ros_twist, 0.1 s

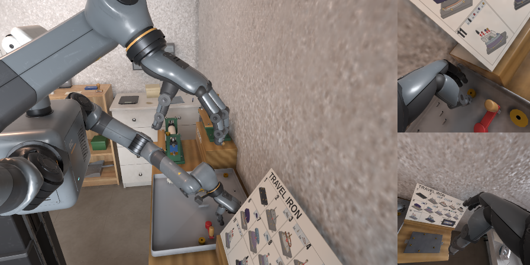R 413 -332 589, 0 0 -100, 91 -42 0, 96, tips 17 -13 122, 29 106 123, 6 107 125, -18 107 121. L 607 -90 60, 0 0 -100, -89 45 0, 32, tips 16 -22 124, 26 -70 125, 6 -71 125, -13 -41 67. Base. Camera 340 -730 775, 20 88 -44, 97 -22 1

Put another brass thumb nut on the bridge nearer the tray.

right_twist: {linear: {x: 0.000, y: 0.000, z: 0.000}, angular: {x: 0.00, y: 0.00, z: 0.00}}
right_gripper: {position: 0.096}
right_thumb: {thumb_x: 0.000, thumb_y: 0.000, thumb_z: 0.000}
right_index: {index_x: 0.000, index_y: 0.000, index_z: 0.000}
right_middle: {middle_x: 0.000, middle_y: 0.000, middle_z: 0.000}
right_ring: {ring_x: 0.000, ring_y: 0.000, ring_z: 0.000}
left_twist: {linear: {x: 0.000, y: 0.000, z: 0.000}, angular: {x: 0.00, y: 0.00, z: 0.00}}
left_gripper: {position: 0.031}
left_thumb: {thumb_x: 0.000, thumb_y: 0.000, thumb_z: 0.000}
left_index: {index_x: 0.000, index_y: 0.000, index_z: 0.000}
left_middle: {middle_x: 0.000, middle_y: 0.000, middle_z: 0.000}
left_ring: {ring_x: 0.000, ring_y: 0.000, ring_z: 0.000}
cmd_vel: {linear: {x: 0.000, y: 0.000}, angular: {z: 0.00}}
